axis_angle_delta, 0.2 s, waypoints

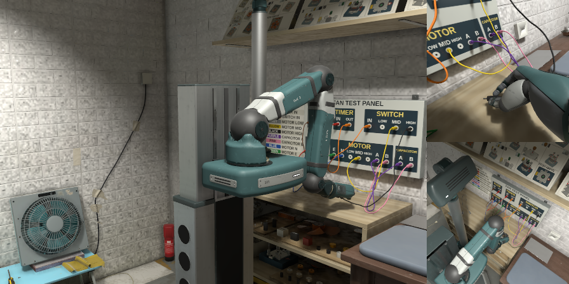R 73 511 37, -50 70 -51, 81 58 0, 1, tips 16 36 124, 16 58 125, 7 45 64. Base. Camera 850 -830 457, -75 65 -14, 66 75 -1

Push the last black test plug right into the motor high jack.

position: 0.0 0.0 0.0; gripper: 0.0; thumb: 0.0 0.6 -0.1; index: 0.0 -0.5 -0.1; middle: 0.0 0.0 0.1
base: 0.0 0.0 0.0
